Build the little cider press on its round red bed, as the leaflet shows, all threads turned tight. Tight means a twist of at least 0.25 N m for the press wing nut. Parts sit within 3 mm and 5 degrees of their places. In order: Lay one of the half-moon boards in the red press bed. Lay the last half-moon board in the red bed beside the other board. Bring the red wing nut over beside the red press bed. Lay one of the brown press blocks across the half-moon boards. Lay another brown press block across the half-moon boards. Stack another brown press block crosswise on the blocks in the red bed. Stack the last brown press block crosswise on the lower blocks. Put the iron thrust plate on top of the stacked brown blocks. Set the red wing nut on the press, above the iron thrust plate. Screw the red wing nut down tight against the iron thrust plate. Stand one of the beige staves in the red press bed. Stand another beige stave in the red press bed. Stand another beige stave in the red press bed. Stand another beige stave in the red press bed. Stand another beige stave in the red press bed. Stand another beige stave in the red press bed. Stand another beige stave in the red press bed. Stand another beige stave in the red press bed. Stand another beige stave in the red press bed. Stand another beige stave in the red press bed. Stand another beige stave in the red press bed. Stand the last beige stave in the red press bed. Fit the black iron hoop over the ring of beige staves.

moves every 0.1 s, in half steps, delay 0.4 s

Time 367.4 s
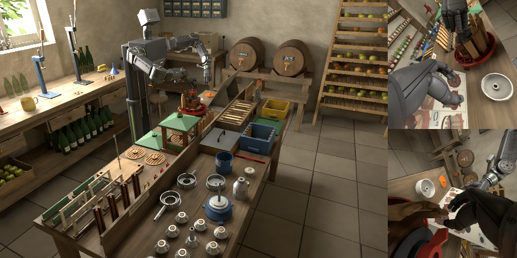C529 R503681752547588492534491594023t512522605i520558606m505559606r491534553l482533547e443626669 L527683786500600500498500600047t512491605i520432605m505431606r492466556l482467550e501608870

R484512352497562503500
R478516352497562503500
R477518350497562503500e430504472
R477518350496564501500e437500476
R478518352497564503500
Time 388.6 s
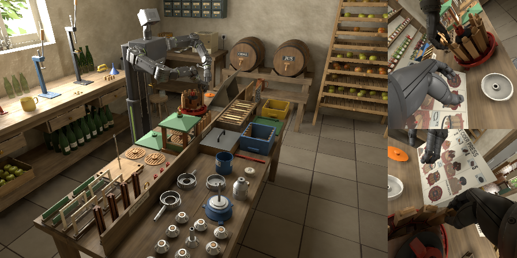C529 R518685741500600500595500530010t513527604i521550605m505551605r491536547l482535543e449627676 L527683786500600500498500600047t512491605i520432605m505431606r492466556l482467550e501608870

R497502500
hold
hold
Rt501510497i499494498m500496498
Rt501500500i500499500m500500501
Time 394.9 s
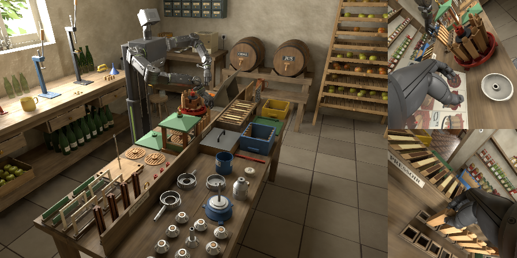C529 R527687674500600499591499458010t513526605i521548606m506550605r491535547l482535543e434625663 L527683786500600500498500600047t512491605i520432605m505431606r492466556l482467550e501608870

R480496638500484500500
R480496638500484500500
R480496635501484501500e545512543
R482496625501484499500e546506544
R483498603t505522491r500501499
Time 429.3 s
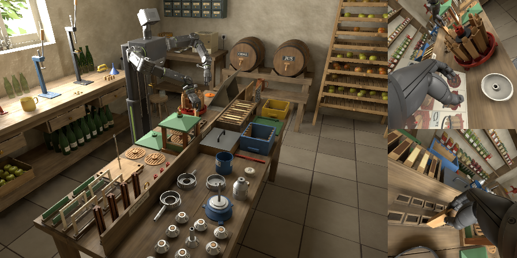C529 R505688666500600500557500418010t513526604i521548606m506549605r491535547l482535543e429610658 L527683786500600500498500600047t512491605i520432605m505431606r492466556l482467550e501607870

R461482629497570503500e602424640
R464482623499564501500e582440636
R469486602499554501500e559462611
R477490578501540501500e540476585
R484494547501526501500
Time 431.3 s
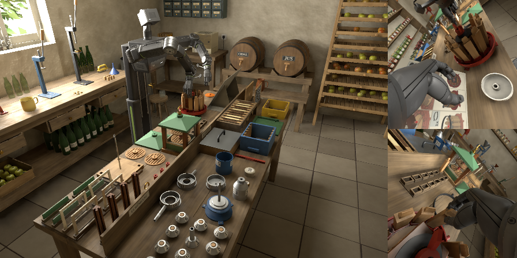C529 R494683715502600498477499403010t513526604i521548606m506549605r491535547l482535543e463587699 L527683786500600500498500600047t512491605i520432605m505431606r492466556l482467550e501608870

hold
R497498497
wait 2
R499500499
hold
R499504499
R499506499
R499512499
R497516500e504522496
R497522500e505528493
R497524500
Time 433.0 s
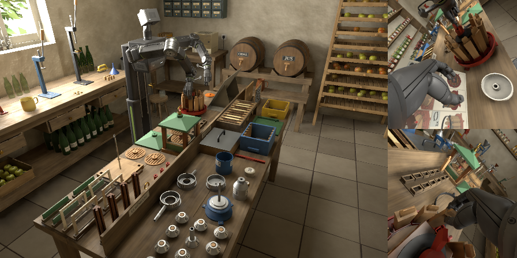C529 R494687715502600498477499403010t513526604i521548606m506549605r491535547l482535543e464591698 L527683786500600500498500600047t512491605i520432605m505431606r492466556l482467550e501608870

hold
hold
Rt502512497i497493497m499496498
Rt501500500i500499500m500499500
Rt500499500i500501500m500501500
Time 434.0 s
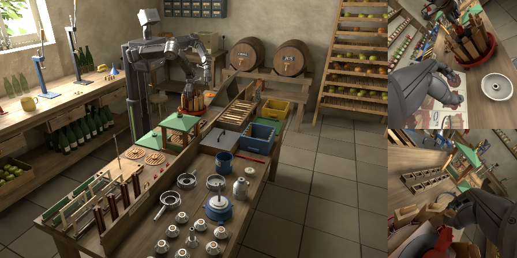C529 R494689714502600498477499403014t514523605i522549607m505550605r492536547l482535543e464594698 L527683786500600500498500600047t512491605i520432605m505431606r492466556l482467550e501608870

R523442468501484507500t499496500i498507499m500506500l500498505e484444501
R539442448501472510500t499499500r500499503l500500503e479454486
R551452423501460516500r500500502e476472468
R555466400501450518500i500501500r500500502l501500501e472484455
R543486379501442521500t500501500r500499502e471494448
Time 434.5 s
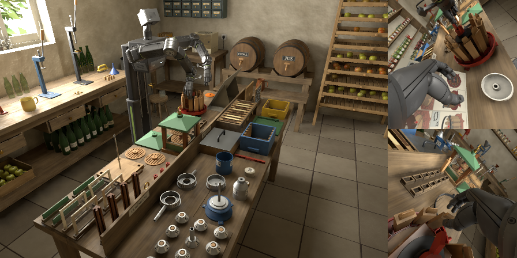C529 R495684713502600498479499402024t513520605i521557606m505556605r492534550l482534545e463590698 L527683786500600500498500600047t512491605i520432605m505431606r492466556l482467550e501608870

R530500367499440523500r500500502l500500501e465510432
R516512361496438522500r500500502l500500501e459522423
R507520357493438522500l500500501e454538415
R505524354492438521500e446550409
R502526354489438521500l500500501e439562407
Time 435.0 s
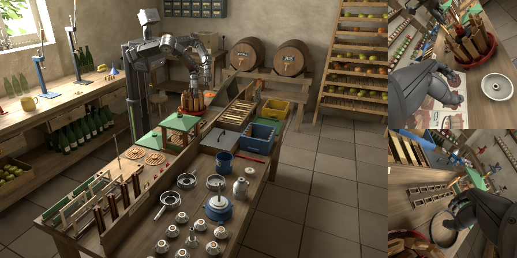C529 R504677697490600498508499400028t513519605i520560605m505560605r492533554l482533548e459583692 L527683786500600500498500600047t512491605i520432605m505431606r492466556l482467550e501608870

R502526354488438519500e433572409
R501526353485438519500e429578416
R501526353484438518500e428576428
R499526354482438516500e429576438
R497526358481440515500e433576448
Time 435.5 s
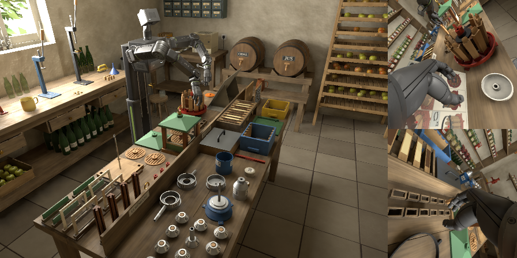C529 R506680669478597488547500412028t513519605i520560605m505560605r492534555l482533549e449590676 L527683786500600500498500600047t512491605i520432605m505431606r492466556l482467550e501608871

R497524367482442513500e441570459 Le504496496
R496520389484452509500e453558473 Le503498494
R496514416487464507500e468542483
R495508450491478502500e479532489
R495504474e490518495
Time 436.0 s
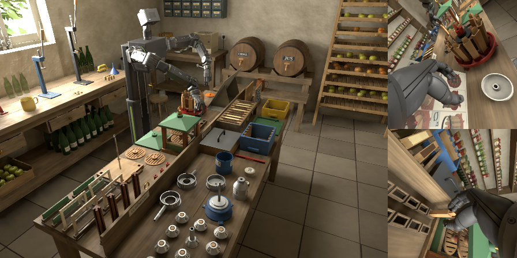C529 R507685641475592469578500438028t513519605i520560605m505560605r492534555l482533550e436603662 L527683786500600500498500600047t512491605i520432605m505431606r492466556l482467550e501608871

hold
hold
hold
hold
hold
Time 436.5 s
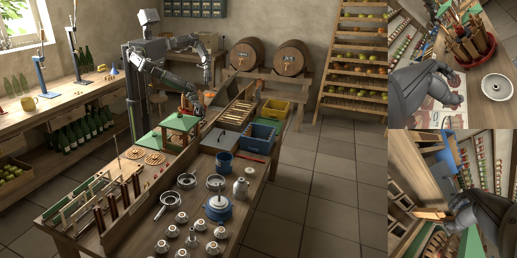C529 R507688628478588458589500455028t513519605i520560605m505560605r492534555l482533550e429611658 L527683786500600500498500600047t512491605i520432605m505431606r492466556l482467550e501608870

hold
R500500503
hold
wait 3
R496504501
R496512501
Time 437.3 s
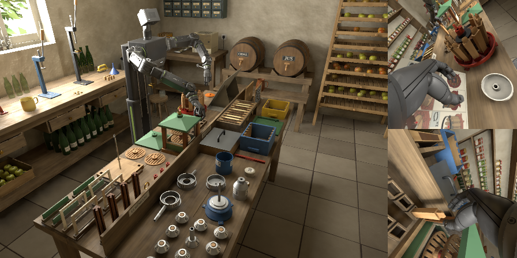C529 R507688628479588458589500455028t513519605i520560605m505560605r492534555l482533550e429612658 L527683786500600500498500600047t512491605i520432605m505431606r492466556l482467550e501608870

R497524503
R499534501t500504500i500497500m500497500
R499542501t500506500i500495500m500495500
R497544503i500495500m500495500
R497536503t500505500i500495500m500495500
R496528501t500505500i500495500m500495500
R497516500t500505500i500495500m500495500
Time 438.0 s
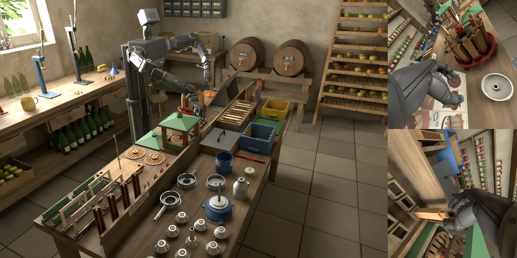C529 R507691628479588458589500455027t513520605i520559605m505560605r492534555l482533550e430614658 L527683786500600500498500600047t512491605i520432605m505431606r492466556l482467550e501608870

Rt500501500m500497500
Rt501509497i499496499m500497498r500500499
Rt502517493i498493497m499494496r500500498l501500498
Rt502523490i498491496m499491495r500500497
Rt502521491
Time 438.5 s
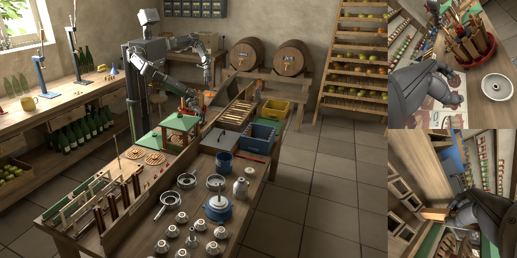C529 R507698628479588458589500455013t513526605i520552606m505552606r492534555l482533550e431618660 L527683786500600500498500600047t512491605i520432605m505431606r492466556l482467550e501608870

Rt502520492i499489496r500500498l500500498
Rm500490496r500500498
Rr500500498l500500498
hold
Rr500500498l501501498
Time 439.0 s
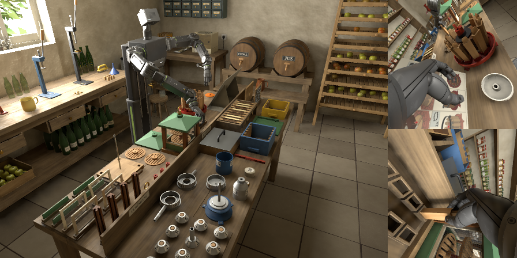C529 R507698628479588458589500455010t513529604i520552605m505552605r492534553l482533548e432618660 L527683786500600500498500600047t512491605i520432605m505431606r492466556l482467550e501608870

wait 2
R499492501r500501498l500500498
R497482503
R493466510500496500500
R484454518500492500500
R467446541500480500500e453456473
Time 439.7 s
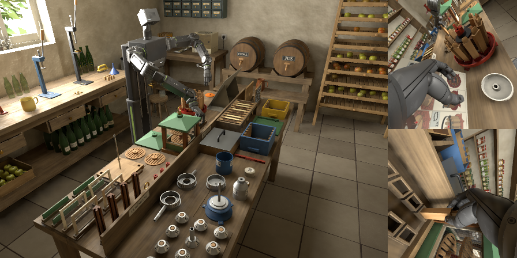C529 R507698628479588458589500455010t513529604i521552605m506552605r492534549l483534544e432618660 L527683786500600500498500600047t512491605i520432605m505431606r492466556l482467550e501608870

R452444566500468500500r499501499l500501500e431454466
R432448592500458500500e414452462
R423452611501450501500
R425462626501444501500
R431472637501442501500
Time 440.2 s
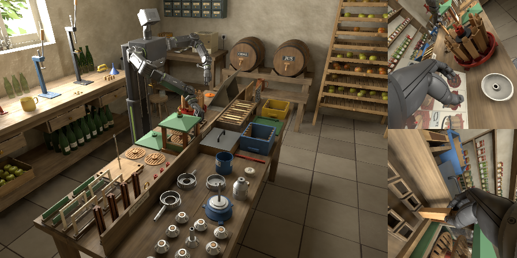C529 R506692630481588457591500459010t513528604i521552605m506551605r492534548l482534543e428614657 L527683786500600500498500600047t512491605i520432605m505431606r492466556l482467550e501608870

R440484645501440501500e435506486
R447492649501440501500 Le503498497
R453496649501440501500
R455498652501440501500
R458500653501440501500
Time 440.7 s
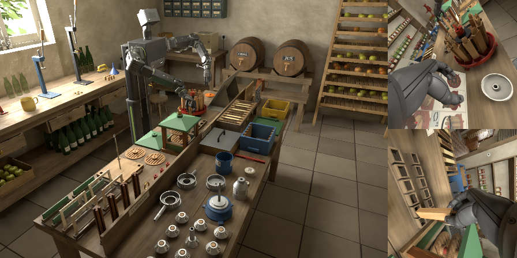C529 R494684650495588453599500490010t513528604i521552605m506552605r491535547l482535543e411607651 L527683786500600500498500600047t512491605i520432605m505431606r492466556l482467550e501608870

R461500653501440499500
R471500654501440499500
R481500653501440501500
R494500650501440501500e579502517
R501500640501444501500e588502525
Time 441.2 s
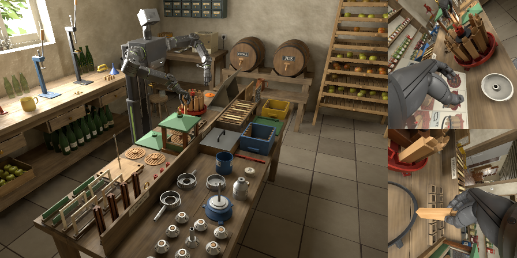C529 R485683679513588454596501529010t513528604i521552605m506552605r491535547l482535543e405609650 L527683786500600500498500600047t512491605i520432605m505431606r492466556l482467550e501608870

R504500616500454500500e580500525
R503500589501466499500e563500521
R501500554501478499500e538500514
Re518502508
hold
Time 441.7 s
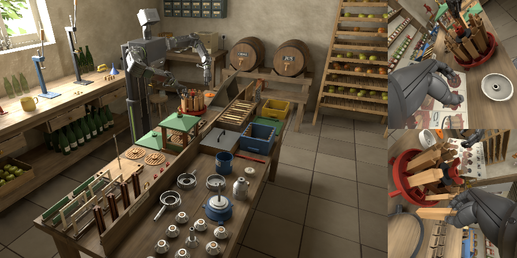C529 R483683708530588463578501563010t513528604i521552605m506552605r491535547l482535543e415611652 L527683786500600500498500600047t512491605i520432605m505431606r492466556l482467550e501608870

hold
hold
R499498501
hold
R499500501
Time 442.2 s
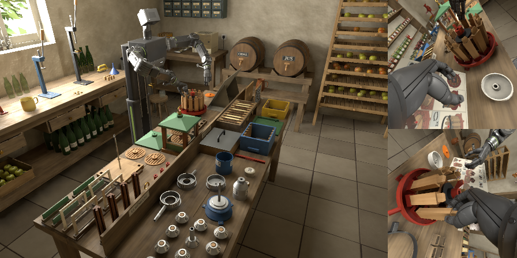C529 R484683720535588468567500574010t513528604i521552605m506552605r491535547l482535543e423611655 L527683786500600500498500600047t512491605i520432605m505431606r492466556l482467550e501608870

hold
R499502501
R498504504
R498504504501500499500
R498504504
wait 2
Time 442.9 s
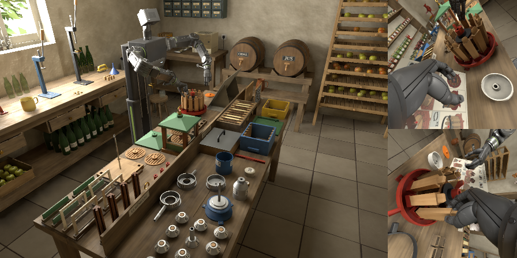C529 R484683720535588469567500575010t513528604i521552605m506552605r491535547l482535543e424611655 L527683786500600500498500600047t512491605i520432605m505431606r492466556l482467550e501608870

hold
R499500499
R499502499
R499508499
R499514499
R497522500
R497526500
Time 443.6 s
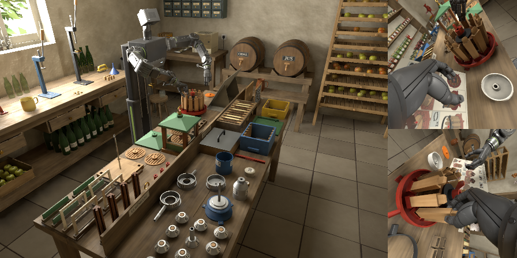C529 R484684720536588469567499575010t513528604i521552605m506552605r491535547l482535543e424612655 L527683786500600500498500600047t512491605i520432605m505431606r492466556l482467550e501608870

R497526500
R497520500
R497514500
hold
Rt503519493i497488496r500501500
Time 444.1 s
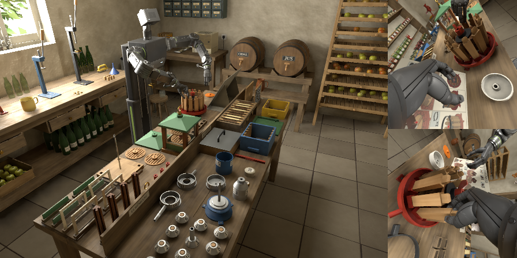C529 R484687720536588469567499575010t513528604i521552605m506552605r491535547l482535543e424615656 L527683786500600500498500600047t512491605i520432605m505431606r492466556l482467550e501608870

hold
hold
Rt501510497i499494498m499495498 L492496486t501494500i500506500m500506500
Rt500501500i501500500m500501500r500499500 L487492468t501489500i500511500m500511500e516502482
Rt500499500i501501500 L476484438t501494499i499503500m500503499e531500463
